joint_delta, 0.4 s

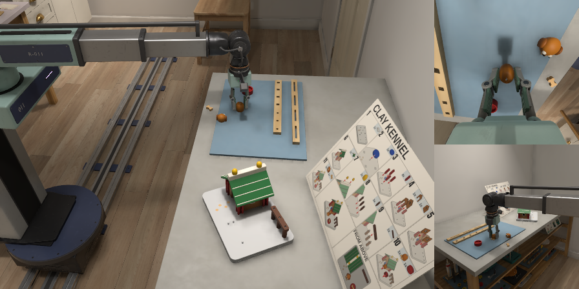R joints -9 88 174 174 -4 -88 83, 851 108 27, 2 -7 -100, -96 -27 0, 29. Torso joints 615. Camera 936 -1012 826, -12 74 -66, 99 12 -4

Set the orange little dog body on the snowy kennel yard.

R506519499499500483483494
